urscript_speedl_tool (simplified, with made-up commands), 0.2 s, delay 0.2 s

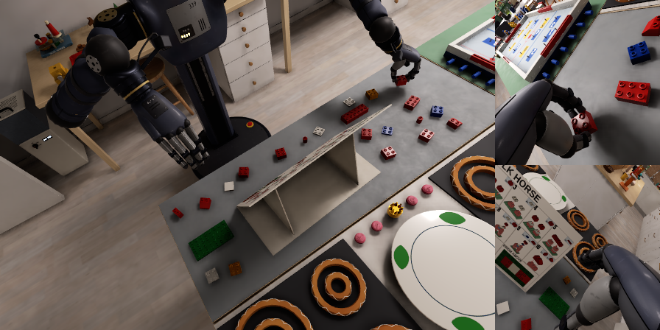R -218 462 377, 0 100 0, 72 0 -70, 96, tips 15 -12 123, 21 106 124, 4 106 125, -13 107 122, -28 104 102. L 429 750 804, 0 100 0, -100 0 -5, 26, tips 15 -25 124, 24 -66 125, 6 -66 125, -10 -41 57, -21 -40 52. Base. Camera 796, -15 83 54, 98 17 0

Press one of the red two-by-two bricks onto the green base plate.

right: speedl(in_tool([0.000, 0.000, 0.000, 0.00, 0.00, 0.00]), a=5)
right: rq_move(0)
right: set_thumb([0.000, 0.000, 0.000])
right: set_index([0.000, 0.000, 0.000])
right: set_middle([0.000, 0.000, 0.000])
right: set_ring([0.000, 0.000, 0.000])
right: set_little([0.000, 0.000, 0.000])
left: speedl(in_tool([0.111, 0.188, -0.063, -0.03, 0.00, 0.23]), a=5)
left: rq_move(224)
left: set_thumb([0.000, 0.000, 0.000])
left: set_index([0.000, 0.000, 0.000])
left: set_middle([0.000, 0.000, 0.000])
left: set_ring([0.001, -0.009, -0.004])
left: set_little([-0.002, -0.005, -0.004])
set_base([0.000, 0.000, 0.00])
